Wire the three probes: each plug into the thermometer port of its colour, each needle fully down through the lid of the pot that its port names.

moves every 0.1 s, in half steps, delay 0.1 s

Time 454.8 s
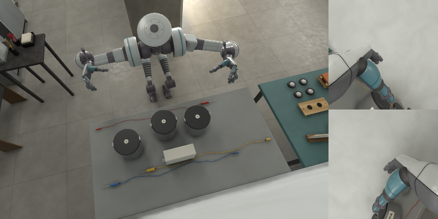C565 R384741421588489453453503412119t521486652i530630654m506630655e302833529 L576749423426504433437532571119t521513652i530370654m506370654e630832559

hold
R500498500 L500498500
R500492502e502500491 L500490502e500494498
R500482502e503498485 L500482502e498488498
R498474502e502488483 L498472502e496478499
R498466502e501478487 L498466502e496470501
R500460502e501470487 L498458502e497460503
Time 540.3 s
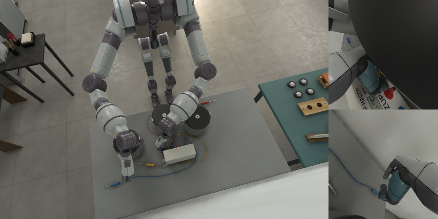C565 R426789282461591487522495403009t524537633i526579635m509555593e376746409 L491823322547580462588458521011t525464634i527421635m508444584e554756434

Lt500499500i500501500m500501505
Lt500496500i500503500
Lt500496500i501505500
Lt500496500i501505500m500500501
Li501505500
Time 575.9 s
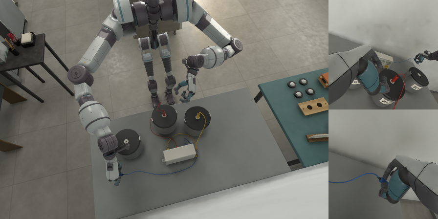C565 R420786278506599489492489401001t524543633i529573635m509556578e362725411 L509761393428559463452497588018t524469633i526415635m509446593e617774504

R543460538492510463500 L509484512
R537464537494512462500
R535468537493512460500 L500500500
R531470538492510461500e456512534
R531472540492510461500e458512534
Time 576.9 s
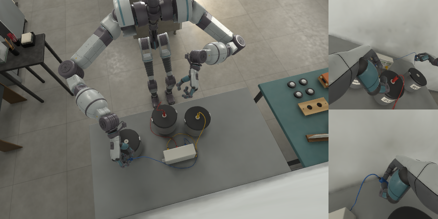C565 R440766297561573468465489407001t524543633i527573635m509556578e341733427 L511756396428559463453497588018t524469633i526415635m509446593e620771506

R504484556492512461500
R493486563492512461500
R485490563492510463500e457528558
R480494560493508467500e459522558
R477498554494506475500e462516553
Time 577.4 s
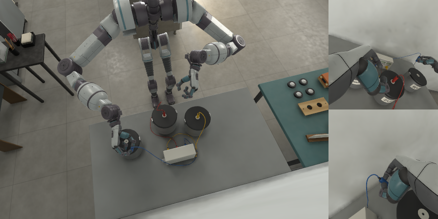C565 R441760311576548457453496412001t524543633i527573635m509556578e331741440 L511756396428559463453497588018t524469633i526415635m509446593e620771506

R473502547496504482500e465510548
R470504539497502488500e470498541
R466504534499502494500t502512495i502487493e470488539
R466506530t502508497i502490495
R469506525500500498500t502506498i502493496
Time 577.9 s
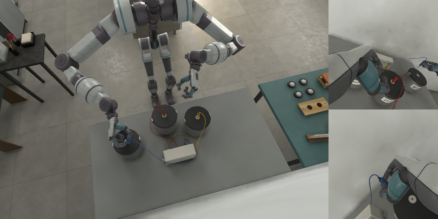C565 R434760322581535452449500414001t524543633i527573635m509556578e323742452 L511756396428559463453497588018t524469633i526415635m509446593e620771506

R476506520i501493496
R485504514
R491502508t501506498
hold
hold
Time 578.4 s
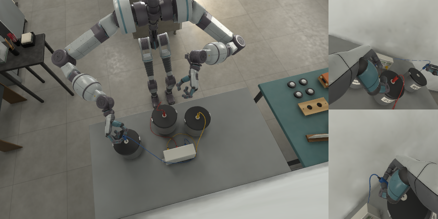C565 R428761327581534452449500414001t525543633i527573635m509556578e318739457 L511756396428559463453497588018t524469633i526415635m509446593e620771506

hold
R494502501500500498500t501509496i502490494
R489506504499500496500t501510496i502489494
R482512510501500494500t501511496
R482516510501500494500
R487518507
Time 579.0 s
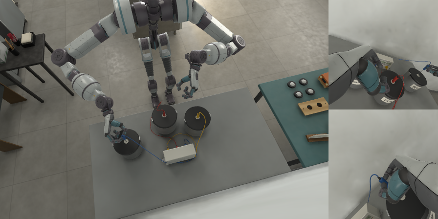C565 R427762327582532452449501414001t525543633i527573635m509556578e317739459 L511756396428559463453497588018t524469633i526415635m509446593e620771506

R495518503500500498500
R498518500
R500516500
R500512500
R500508500
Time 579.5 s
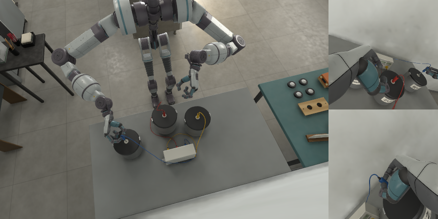C565 R425766328582531452449502414001t524543633i527573635m509556578e317741461 L511756396428559463453497588018t524469633i526415635m509446593e620771506

hold
R500500500
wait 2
R500504500
R500510500
R500522500
R500532500
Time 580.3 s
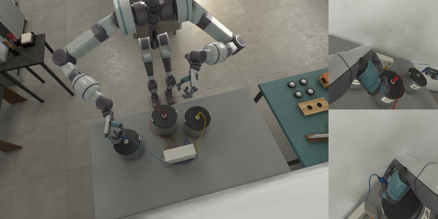C565 R425767328582531452449502414001t524543633i527573635m509556578e317742461 L511756396428559463453497588018t524469633i526415635m509446593e620771506

R500542502e508536509
R500544502e511548512
R498548502i503487493e514554515
R500552500500500500500t501514494i503485491e516554515
R500546500t501516492i503483489e513548514
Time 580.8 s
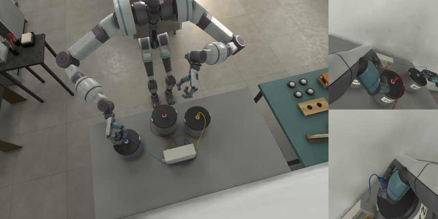C565 R425775329582531452449502414001t525543634i527573635m509556578e319750463 L511756396428559463453497588018t524469633i526415635m509446593e620771506

R500538502t501518491i503481488e511540512
R500522502t501520489i502479486
Rt501522488i499478485
Rt502523486i501478487
hold
